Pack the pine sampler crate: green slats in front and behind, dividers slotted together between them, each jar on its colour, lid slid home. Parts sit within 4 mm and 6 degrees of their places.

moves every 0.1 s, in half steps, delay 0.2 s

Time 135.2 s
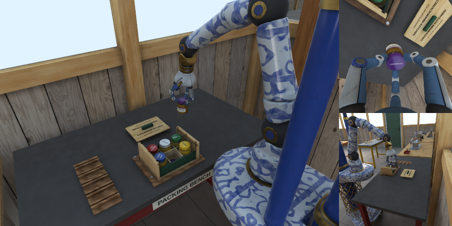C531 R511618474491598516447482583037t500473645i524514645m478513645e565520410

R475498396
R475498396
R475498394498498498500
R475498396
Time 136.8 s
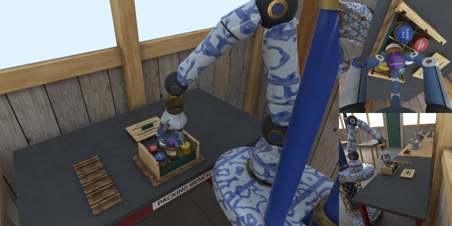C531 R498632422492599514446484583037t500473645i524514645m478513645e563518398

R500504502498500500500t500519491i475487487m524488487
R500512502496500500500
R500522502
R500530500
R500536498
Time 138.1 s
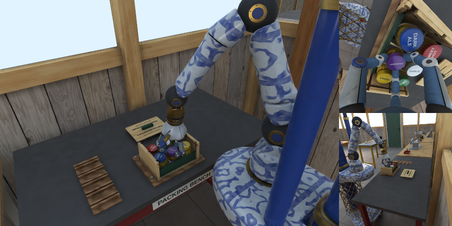C531 R498644422492599512446485583037t500474645i524514645m478513645e555521403

R500500500t500510497i486493495m513493495
R500502500t500501500i499500500m501500500
Rt500499500i501500500m499500500
Rt500499500i501501500m499501500
Rt500498500i501501500m499501500
hold
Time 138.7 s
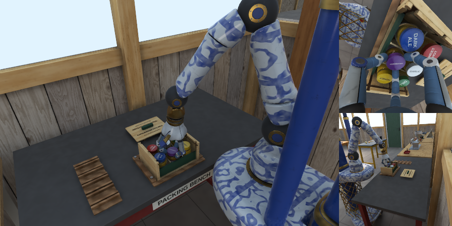C531 R498645422492599512446485583041t500472646i526515646m476514646e555521403

Rt500499499
hold
R502496500
R502478498m498501500
R502456498t500499501i501500500m497501500
R493438516
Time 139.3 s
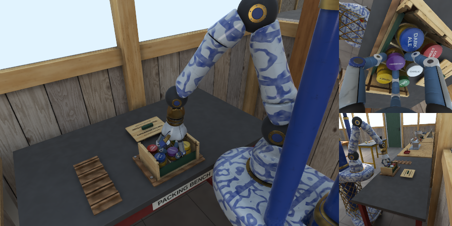C531 R498645422492599512446485583044t500470645i526516646m475515646e555521403

R481434539498500498500t500498501i502501500
R465454568496500498500m498501501
R452480589494500496500i501501501
R447496601494500496500t500499501
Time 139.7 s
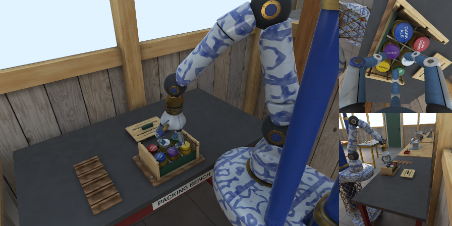C531 R497633425492599512446486583047t500469646i527516646m473516646e561519401

R445500603494500496500
R447500601496502498500
R447502603496502498500
R447502603496500498500
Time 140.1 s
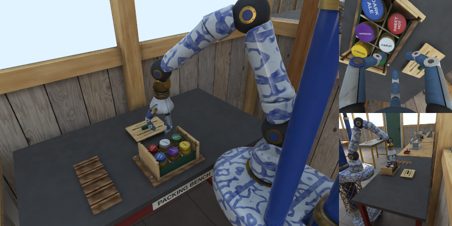C531 R487630445495600507446492583050t500467647i528517647m472516647e552524413

R447502603496500498500
R447508599496500498500
R450518595496500498500
R459544575498500498500
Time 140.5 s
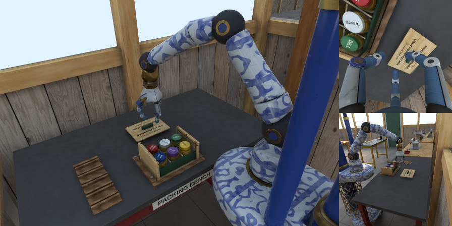C531 R476630466498600503446496584050t500467647i528517647m471516647e542535427

R472568552498500498500
R486570525500500500500
R495558510
R500530500
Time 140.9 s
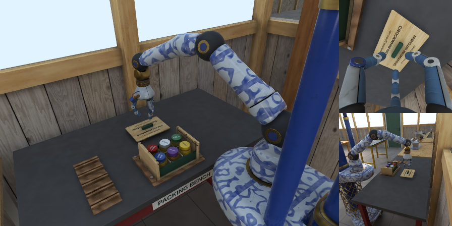C531 R468639482500600499446501584050t500467647i528517647m471516647e532552439

hold
hold
hold
hold
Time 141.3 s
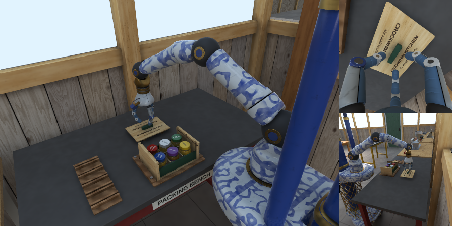C531 R467647483500600500446500584050t500467647i528517647m471516647e530556440

R498514498t500504500i497498500m503499500
R496528496t500506500i495497500m505497500
R496534496t500506500
R498528498t500502499i498499499m502499499
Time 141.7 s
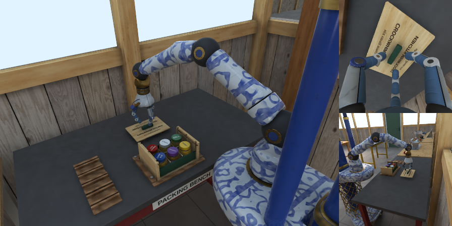C531 R467648483500600500446500584047t500469647i527516647m473516647e530556440

R500518500500498500500t500505498i494496498m506496498
R500506500t500501500i499499500m502499500
hold
hold
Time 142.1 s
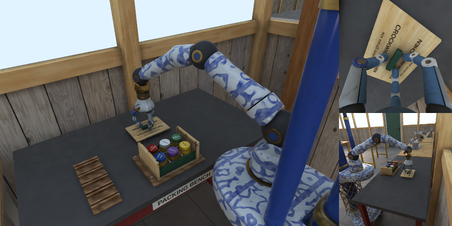C531 R467653483500600500445500584035t500475646i522513646m478513646e528558441

R500500500t500502500i498499500m502499500
Rt500508500i493496500m507496500
Rt500512500i490494500m510494500
R500500500t500502499i497498499m503498499
Rt500509496i488493494m512493494
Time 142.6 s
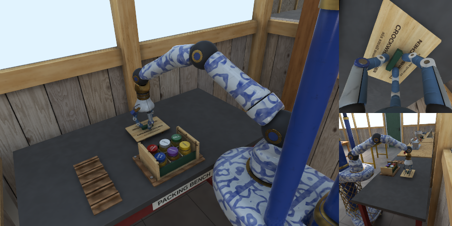C531 R467653483500600500445500584031t500477647i521512647m480512646e528558441

Rt500517490i480488486m520488486
Rt500523488i475485483m525485483
Rt500522487i483486487m517486487
Rt500523487i488486490m512486490
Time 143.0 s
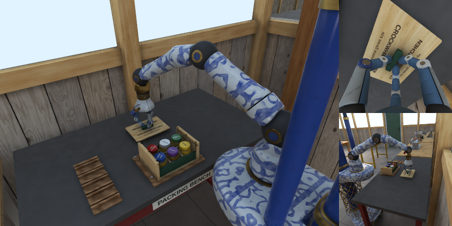C531 R467654483500600500445500584012t500483646i509508643m491508643e528559441

R500498500i489485490m512485490
R500484500m511484490
R500468500
R500462500t500521488i484487486m516486486
R502466500
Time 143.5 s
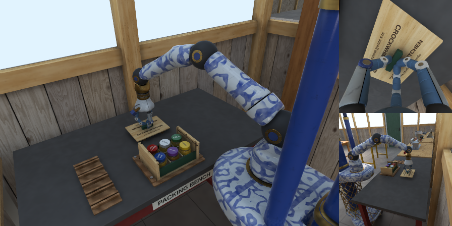C531 R467653483500600500445500584008t500483645i506507642m494507642e528558441

R500478500
hold
hold
hold
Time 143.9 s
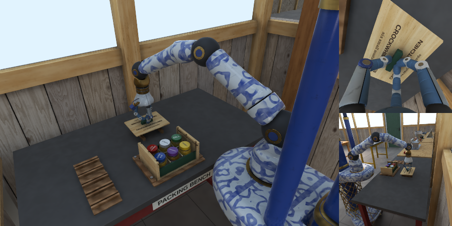C531 R467646483500600500445500584008t500483645i506507642m494507642e530555440

R502476500
R502450496
R511426481
R523418461
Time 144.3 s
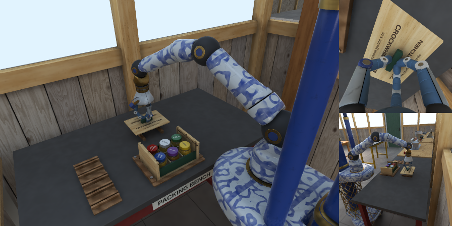C531 R467643483500600500445500584008t500483645i506508642m494507642e530555439

R538438434
R550468413e551428453
R557490402498500498500
R559496400
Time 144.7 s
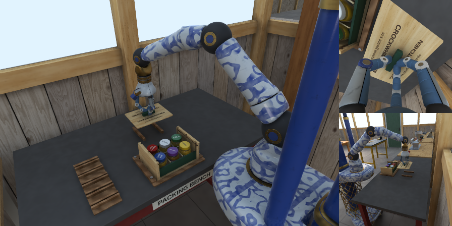C531 R472629473499600501445499584008t500483645i506508642m494507642e536543433

R557498398
R557500398
R559500400
R559500400
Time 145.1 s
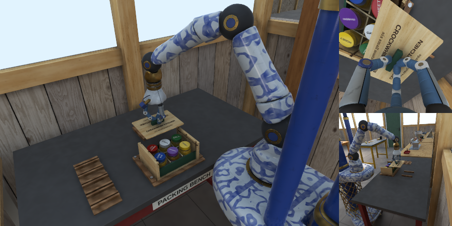C531 R484629452500600500445499584008t500483645i506507642m494507642e547530421

R557500400496500496500
R557500400
R557500400
R559500400i484486487
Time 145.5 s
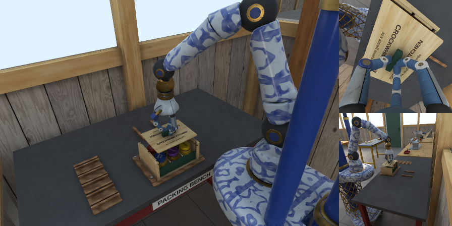C531 R495629431501600500445501584008t500483645i506507642m494507642e557522408

R559500400
R557500402
R550508409
R543518423
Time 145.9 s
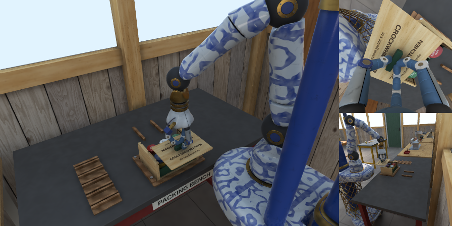C531 R507629410501600499445501584008t500483645i506507642m494507642e568517395

R527536452
R509546481
R496538504
R491522513
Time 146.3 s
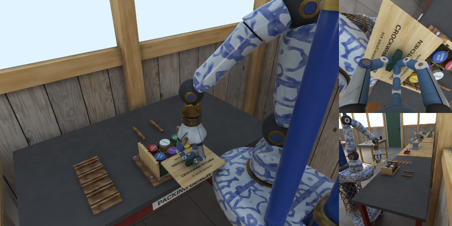C531 R515634396501600499445501584008t500483645i506507642m494507642e574516389

R493508510
R498502506500500500500
R500500502
hold
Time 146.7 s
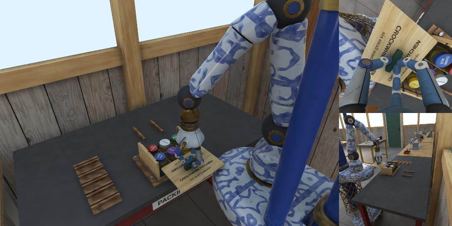C531 R513639398502600498445503584008t500483645i506508642m494507642e568517393

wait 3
R500502502500498506500
R498502502501496512500
R500500504501496516500
R498500504503494518500
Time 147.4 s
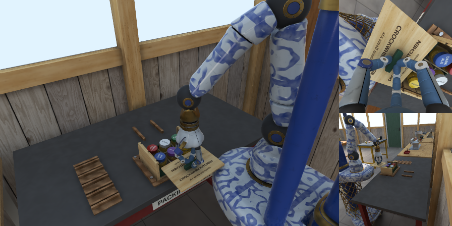C531 R513639398501600498445502583008t500484645i505508642m494507642e568517393

R498500506501496514500
R496500506501498508500
hold
hold
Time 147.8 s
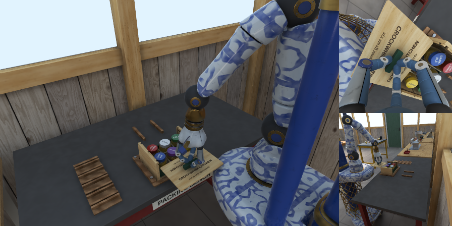C531 R513638399491600499442496582008t500484645i505508642m494508642e573516390

hold
Rt500520489i484484485m517486486
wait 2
R500500502502498506500
R500500502501498508500
R500500500501498508500
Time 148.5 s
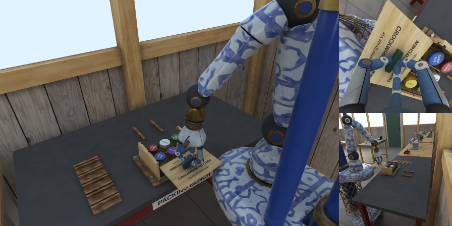C531 R512638399490599499442495582008t500484645i505508642m494508642e573516390

hold
hold
R498500502
hold
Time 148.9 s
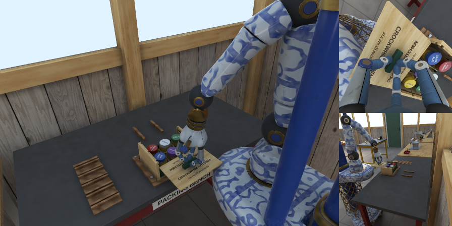C531 R512638400485599499441492581008t500484645i505508642m494508642e575516388

R500498500e511510491
Re519518483
Re525528480
Re527532480
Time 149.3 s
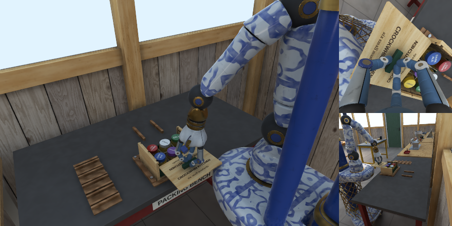C531 R512638400485599499441492581008t500484645i505508642m494508642e575517388

Rt500521489i484487487e532538478
R500498502e532542478
Re530546478
Re527546480
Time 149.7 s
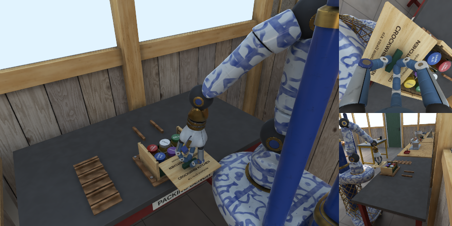C531 R512638400485599499441492581007t500483645i505507642m495507642e581523384

R498500500e525544482
Re521542485
Re517536487
Re513530491
